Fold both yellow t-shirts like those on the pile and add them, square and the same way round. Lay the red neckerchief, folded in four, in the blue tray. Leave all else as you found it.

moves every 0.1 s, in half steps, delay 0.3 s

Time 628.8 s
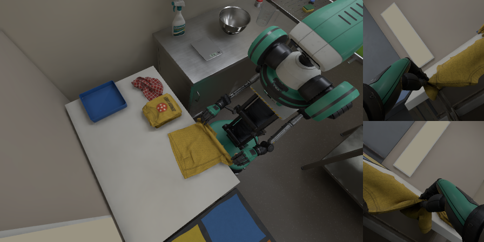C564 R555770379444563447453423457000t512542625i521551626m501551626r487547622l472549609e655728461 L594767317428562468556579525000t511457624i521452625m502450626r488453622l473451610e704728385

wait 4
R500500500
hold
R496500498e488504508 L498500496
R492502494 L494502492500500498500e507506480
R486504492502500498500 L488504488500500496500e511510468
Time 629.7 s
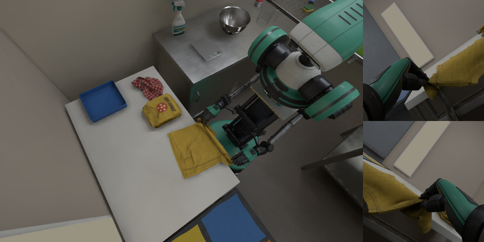C564 R555769379444563447453423457000t512542625i521551626m501551626r487547622l472549609e655728461 L593767317428562468556579525000t511457624i521452625m502450626r488453622l473451610e704728385

R482504491504500496500 L484504489502500494500
R482504489506500494500 L482504487502498494500
R482504489506500494500 L482504487502500494500
R482502491504500496500 L482504487504500494500
R482502491504500496500 L484502487504500492500
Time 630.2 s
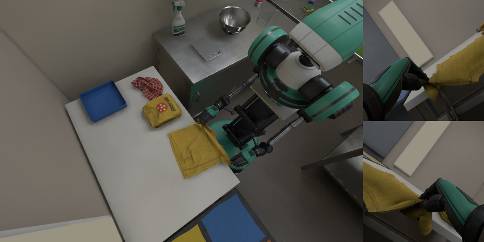C564 R552770377445565448452424456000t512542625i521551626m501551626r487547622l472549609e651730463 L591768315430564469558577526000t511457624i521452625m502450626r488453622l473451610e705729379

R482502489506500494500 L484502487502500492500
R480502489506500494500 L482500487502500494500
R480502489506500494500 L482502487504500494500
R480502489506500494500 L482500487504500492500
R480502489506500496500 L482500487502500492500
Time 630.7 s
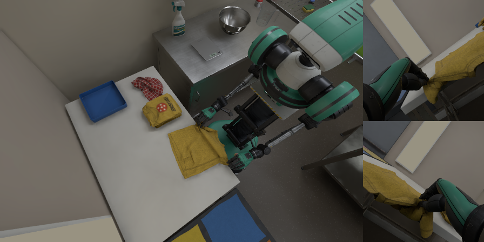C564 R547771374449570451448429452000t512542624i521551626m501551626r487547622l472549609e641733465 L586769311434569471563572528000t511457624i521452625m502449626r488453622l473451610e706733366

R480500489506500496500 L482500487502500494500
R480500489506500494500 L482500487504500494500e492500448
R480500489506500494500 L482500487504500492500e492498446
R480500489504500494500 L482500489504500492500e490498446
R482500489504500494500 L482500487504500492500e488498446
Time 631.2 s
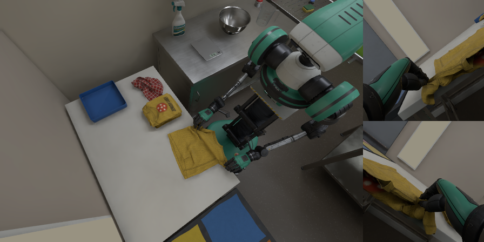C564 R542772371452575455445434449000t512542624i521551626m501551626r487547622l472549609e630735468 L581770308438574472567568530000t511457624i521452625m502449626r488453622l473451610e707734351

R482500489506500494500 L482500487502500494500e486496448
R482500487506500496500 L482498487502500494500e484494450
R480498487506500496500 L480498489504500492500e483494455
R482498487506498494500 L480500489504500492500e481494457
R480500489506500494500 L482500487504500492500
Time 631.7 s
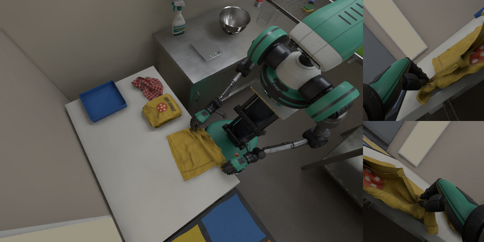C564 R538772368456579458442439446000t512542624i521551626m501551626r487547622l472549609e621735469 L577770305443578475571562532000t511457624i521452625m502449626r488453622l473451610e704733340

R480500489506500494500 L482498487502500494500
R482500491504500494500 L484498489502500494500
R486500492504500496500 L486500490502500494500
R490500494504500498500 L490500492502500496500
R492498494502500498500 L492498494502500496500
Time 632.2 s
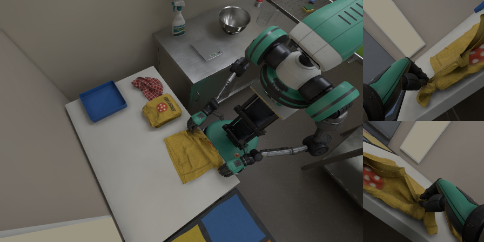C564 R532772364461584462439445443000t512542624i521551626m501551626r487547622l472549609e609735468 L572770301449583477576556533000t511457624i521452625m502449626r488453622l473451610e699731328

hold
hold
hold
hold
R500500500
